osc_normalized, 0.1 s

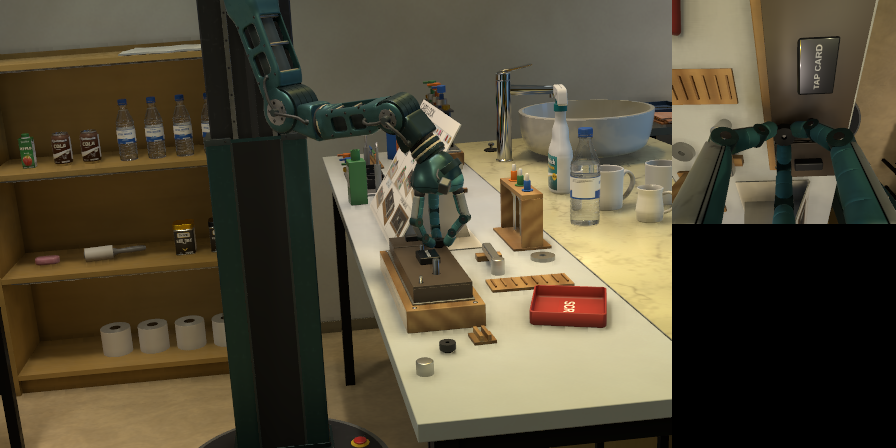R 383 328 909, -1 -1 -100, -53 -85 1, 19, tips 0 -18 151, 15 9 151, -15 9 152. Base. Camera 1933 43 1373, -96 6 -26, 8 99 -7

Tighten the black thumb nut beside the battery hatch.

[0.000, 0.000, 0.000, 0.000, 0.000, 0.000, 0.83, 0.000, -0.050, 0.019, 0.069, 0.031, 0.031, -0.069, 0.031, 0.031, 0.000, 0.000, 0.000]
